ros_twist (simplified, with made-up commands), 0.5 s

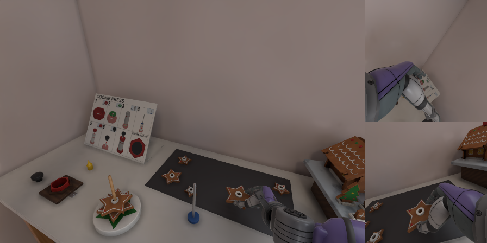R 521 -295 73, 64 37 -68, 51 -86 0, 33, tips 15 13 124, 15 79 125, 6 44 67, -10 41 59. L 482 240 594, 52 -76 -40, -83 -56 0, 96, tips 15 12 123, 21 -106 124, 4 -106 125, -13 -107 122. Base. Camera 167 -18 549, 88 -18 -44, -20 -98 0

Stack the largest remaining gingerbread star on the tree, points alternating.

right_twist: {linear: {x: 0.062, y: 0.145, z: 0.167}, angular: {x: 0.05, y: -0.08, z: 0.02}}
right_gripper: {position: 0.019}
right_thumb: {thumb_x: 0.000, thumb_y: 0.000, thumb_z: 0.000}
right_index: {index_x: 0.000, index_y: 0.000, index_z: 0.000}
right_middle: {middle_x: 0.000, middle_y: 0.002, middle_z: -0.004}
right_ring: {ring_x: 0.000, ring_y: 0.002, ring_z: -0.002}
left_twist: {linear: {x: 0.000, y: 0.000, z: 0.000}, angular: {x: 0.00, y: 0.00, z: 0.00}}
left_gripper: {position: 0.096}
left_thumb: {thumb_x: 0.000, thumb_y: 0.000, thumb_z: 0.000}
left_index: {index_x: 0.000, index_y: 0.000, index_z: 0.000}
left_middle: {middle_x: 0.000, middle_y: 0.000, middle_z: 0.000}
left_ring: {ring_x: 0.000, ring_y: 0.000, ring_z: 0.000}
cmd_vel: {linear: {x: 0.000, y: 0.000}, angular: {z: 0.000}}
